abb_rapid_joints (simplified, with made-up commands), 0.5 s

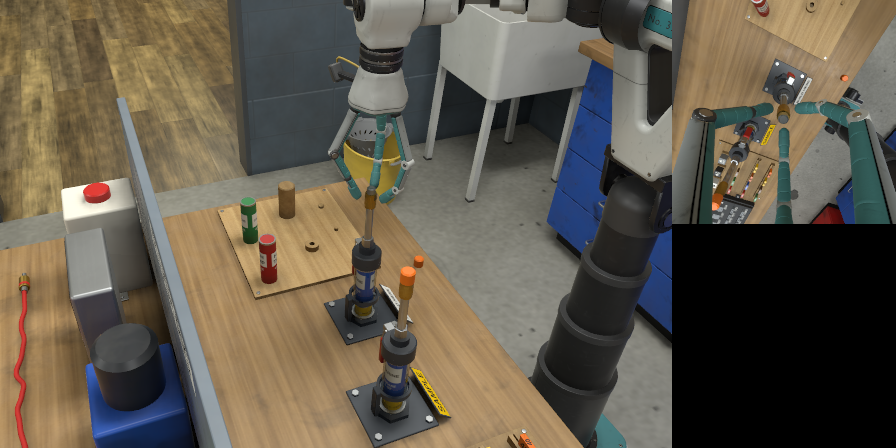R joints 83 43 -74 126 92 -102 -92, 468 -113 269, 0 0 -100, -100 9 0, 33, tips 0 -23 199, 20 12 200, -20 12 199. Torso joints 473. Base. Camera 842 607 804, -32 -73 -60, -92 38 2
MoveAbsJ [82.6,42.8,-73.5,126.2,91.9,-102.4,-91.9], v10, fine, tool0;
g_MoveTo 33.3;
Set_thumb [0.0,-22.8,199.3];
Set_index [19.9,11.6,199.5];
Set_middle [-20.1,11.8,199.1];
Set_torso [473.2];
Set_base [0.0,0.0,0.0];

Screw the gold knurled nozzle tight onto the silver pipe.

MoveAbsJ [82.1,42.8,-73.8,126.1,91.5,-102.1,-149.0], v20, fine, tool0;
g_MoveTo 24.5;
Set_thumb [0.0,-21.3,199.0];
Set_index [17.3,10.2,199.3];
Set_middle [-17.8,10.4,198.9];
Set_torso [470.9];
